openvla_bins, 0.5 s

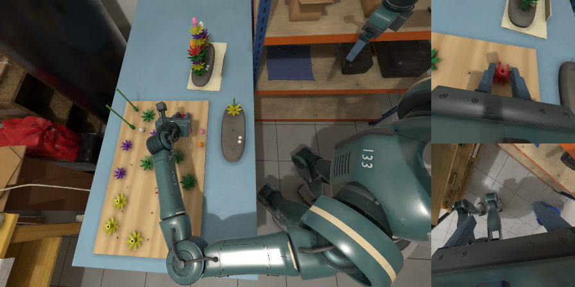R 444 -296 576, 8 33 94, 73 -66 17, 110. L -124 -104 726, 16 -50 85, 99 9 -13, 30. Base. Camera 681, -9 -33 -94

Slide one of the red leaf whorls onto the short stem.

128 128 128 128 128 128 255 129 126 134 128 128 128 69 128 128 128
